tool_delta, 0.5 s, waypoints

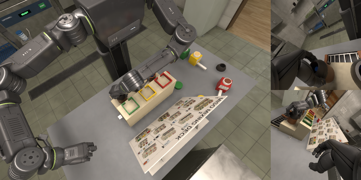R -249 550 31, 0 100 0, 95 0 31, 22, tips 13 22 104, 20 57 105, 6 56 105, -9 34 55, -18 33 50. L -144 611 304, 0 100 -3, 98 -1 -20, 51, tips 13 -7 105, 20 -71 106, 6 -70 105, -8 -36 47, -18 -35 43. Base. Camera 750, -9 88 47, 99 10 0

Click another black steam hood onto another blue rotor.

R500500500500500500501t500500500i500501500m500500500r500500500l499500500 L499500502500502500503t500502500i500498500m500498500r500501501l500500500 B500500500
